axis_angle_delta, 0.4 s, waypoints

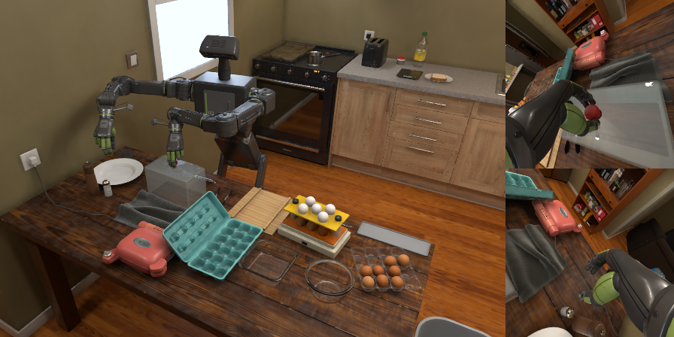R 523 -351 1053, 0 0 -100, 95 30 0, 42, tips 15 18 125, 24 75 126, 7 75 126, -10 41 66, -22 40 59. L 385 -123 957, 1 2 -100, -94 -33 -1, 29, tips 15 -24 125, 24 -67 126, 6 -68 125, -10 -40 66, -21 -39 60. Base. Camera 1808 750 1910, -81 -27 -52, -32 95 1

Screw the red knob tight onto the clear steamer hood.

right position: 0.0 0.0 0.0; rotation: -1.00 -0.05 0.03 0.1; thumb: 0.0 0.0 0.0; ring: 0.0 0.0 -0.1; little: 0.0 0.0 0.0
left position: 0.0 0.0 -0.1; rotation: -0.09 0.04 -1.00 3.4; gripper: 1.1; thumb: 0.2 -2.2 -0.7; index: -0.2 1.3 -0.4; middle: 0.0 1.0 -0.4; ring: 0.0 0.0 -0.5; little: 0.1 -0.1 -0.4
base: 0.0 0.0 0.0
